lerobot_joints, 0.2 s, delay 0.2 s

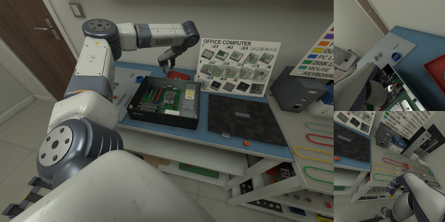R joints 120 78 -102 139 75 -79 63, 423 -268 186, 0 0 -100, 100 0 0, 37, tips 15 20 124, 24 73 125, 6 73 125, -10 40 66, -22 39 60. L joints 112 56 -115 82 76 -111 131, 541 494 150, 1 0 -100, 38 -92 0, 5, tips 16 -33 124, 17 -61 126, 7 -45 62, -10 -43 56, -22 -42 51. Torso joints 597. Base. Head 45 48. Camera 105 56 507, 47 48 -74, 71 -70 0
{"right_j1.pos": 120.0, "right_j2.pos": 77.6, "right_j3.pos": -102.1, "right_j4.pos": 139.0, "right_j5.pos": 74.6, "right_j6.pos": -79.0, "right_j7.pos": 63.0, "right_grip.pos": 39, "right_thumb_x.pos": 14.5, "right_thumb_y.pos": 20.4, "right_thumb_z.pos": 124.0, "right_index_x.pos": 23.9, "right_index_y.pos": 72.6, "right_index_z.pos": 125.2, "right_middle_x.pos": 6.4, "right_middle_y.pos": 72.9, "right_middle_z.pos": 125.1, "right_ring_x.pos": -9.9, "right_ring_y.pos": 40.0, "right_ring_z.pos": 66.0, "right_little_x.pos": -21.6, "right_little_y.pos": 39.0, "right_little_z.pos": 59.6, "left_j1.pos": 112.1, "left_j2.pos": 56.0, "left_j3.pos": -115.2, "left_j4.pos": 81.9, "left_j5.pos": 75.8, "left_j6.pos": -110.7, "left_j7.pos": 131.3, "left_grip.pos": 5, "left_thumb_x.pos": 15.8, "left_thumb_y.pos": -33.0, "left_thumb_z.pos": 124.4, "left_index_x.pos": 16.6, "left_index_y.pos": -61.0, "left_index_z.pos": 125.9, "left_middle_x.pos": 6.8, "left_middle_y.pos": -45.3, "left_middle_z.pos": 62.2, "left_ring_x.pos": -10.1, "left_ring_y.pos": -43.3, "left_ring_z.pos": 55.8, "left_little_x.pos": -21.9, "left_little_y.pos": -41.8, "left_little_z.pos": 50.9, "t1.pos": 596.9, "forward.pos": 0.0, "left.pos": 0.0, "turn_left.pos": 0.0, "pan.pos": 45.2, "tilt.pos": 48.0}

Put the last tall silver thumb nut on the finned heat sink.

{"right_j1.pos": 120.0, "right_j2.pos": 77.6, "right_j3.pos": -102.2, "right_j4.pos": 139.0, "right_j5.pos": 74.6, "right_j6.pos": -78.9, "right_j7.pos": 63.0, "right_grip.pos": 39, "right_thumb_x.pos": 14.6, "right_thumb_y.pos": 20.3, "right_thumb_z.pos": 124.0, "right_index_x.pos": 23.7, "right_index_y.pos": 72.8, "right_index_z.pos": 125.0, "right_middle_x.pos": 6.4, "right_middle_y.pos": 73.1, "right_middle_z.pos": 125.2, "right_ring_x.pos": -10.0, "right_ring_y.pos": 40.2, "right_ring_z.pos": 65.5, "right_little_x.pos": -21.3, "right_little_y.pos": 39.1, "right_little_z.pos": 59.3, "left_j1.pos": 107.8, "left_j2.pos": 48.0, "left_j3.pos": -120.3, "left_j4.pos": 75.1, "left_j5.pos": 90.7, "left_j6.pos": -110.9, "left_j7.pos": 154.6, "left_grip.pos": 0, "left_thumb_x.pos": 17.3, "left_thumb_y.pos": -47.8, "left_thumb_z.pos": 120.2, "left_index_x.pos": 18.4, "left_index_y.pos": -45.8, "left_index_z.pos": 120.7, "left_middle_x.pos": 6.7, "left_middle_y.pos": -44.8, "left_middle_z.pos": 62.9, "left_ring_x.pos": -10.2, "left_ring_y.pos": -43.6, "left_ring_z.pos": 55.6, "left_little_x.pos": -21.5, "left_little_y.pos": -41.8, "left_little_z.pos": 50.9, "t1.pos": 597.5, "forward.pos": -0.2, "left.pos": 0.1, "turn_left.pos": 0.0, "pan.pos": 45.1, "tilt.pos": 48.0}
